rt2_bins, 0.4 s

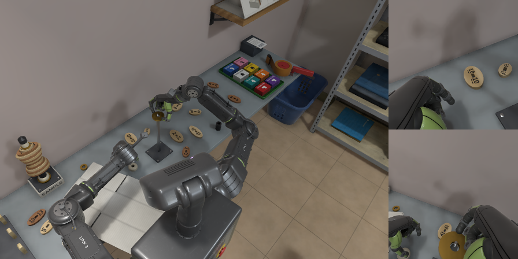R 439 -334 242, 3 42 -90, 100 -9 -1, 27, tips 16 18 107, 16 76 108, 6 45 63, -10 43 56, -22 42 50. L 498 -218 58, -3 -37 -93, -100 9 0, 36, tips 15 -11 124, 15 -82 126, 7 -43 74, -10 -40 66, -21 -39 60. Base. Camera -159 279 1123, 37 -56 -74, -79 -61 6

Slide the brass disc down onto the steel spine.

0 127 128 112 128 128 128 222 128 128 128 128 128 128 128 128 128 128 128 128 128 128 128 128 128 128 128 128 128 159 128 128 128 128 128 128 128 128 128 128 128 128 128 128 128 128 128 128
